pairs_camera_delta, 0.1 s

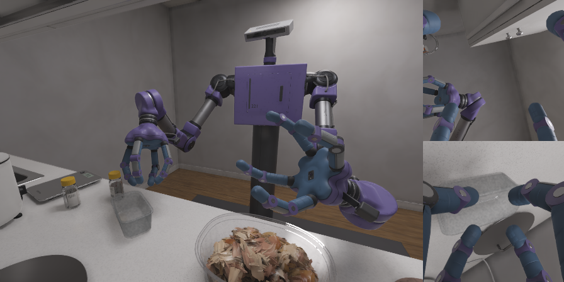R -204 119 602, 6 95 -31, -11 -31 -94, 56, tips 0 -38 179, 38 0 179, 0 38 179, -37 0 179. L 111 19 381, -87 -46 -19, 40 -43 -81, 159, tips 0 89 179, 89 0 179, 0 -90 179, -90 0 179. Camera 380, -1 -97 -25

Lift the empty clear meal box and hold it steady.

R: position x=-1 y=+0 z=+1 rotation rx=+0.0 ry=+0.2 rz=+0.2 grip=-1 thumb thumb_x=+0 thumb_y=+0 thumb_z=-1 index index_x=-1 index_y=+0 index_z=+0 middle middle_x=+0 middle_y=+0 middle_z=+0 ring ring_x=+0 ring_y=+0 ring_z=+0 | L: position x=+0 y=+0 z=+0 grip=+1 thumb thumb_x=+0 thumb_y=+0 thumb_z=+0 index index_x=+0 index_y=+0 index_z=+0 middle middle_x=+0 middle_y=+0 middle_z=+0 ring ring_x=+0 ring_y=+0 ring_z=+0
